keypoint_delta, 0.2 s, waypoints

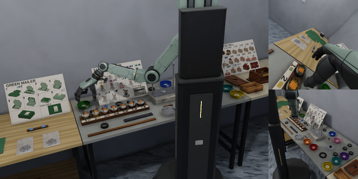R -386 803 1588, -14 99 -4, -93 -14 -34, 88, tips 20 3 150, 30 109 150, 8 111 150, -13 49 80. Base. Camera 957, -3 42 91, 100 6 0

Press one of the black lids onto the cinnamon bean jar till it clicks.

R534472504499499497506503504t500500499i500498500m500496500r500500500 B500500500
